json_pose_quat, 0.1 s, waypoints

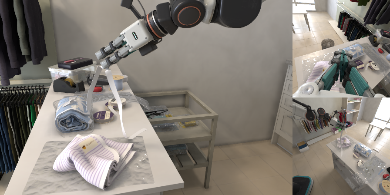R 491 -817 301, 13 -84 -53, -99 -15 0, 1. Camera 967 -387 429, -79 -50 -36, -54 84 1
{"arm": {"position": [0.491, -0.817, 0.301], "rotation": [0.316, 0.663, -0.569, 0.369], "gripper": 0.001}}

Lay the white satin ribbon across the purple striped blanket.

{"arm": {"position": [0.535, -0.811, 0.269], "rotation": [0.321, 0.656, -0.578, 0.364], "gripper": 0.000}}
